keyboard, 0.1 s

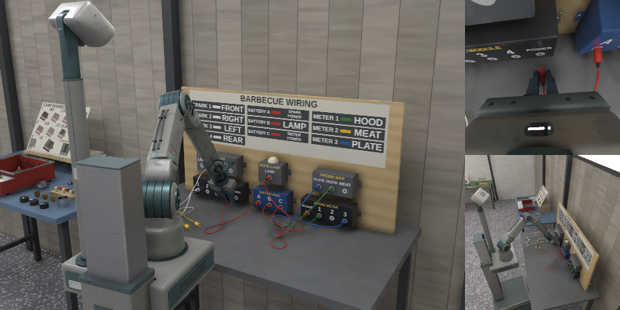R -21 726 1903, 28 85 44, 83 1 -55, 13. Camera 773, 0 27 96, 100 2 0

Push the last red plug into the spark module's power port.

> d2 w4 x12
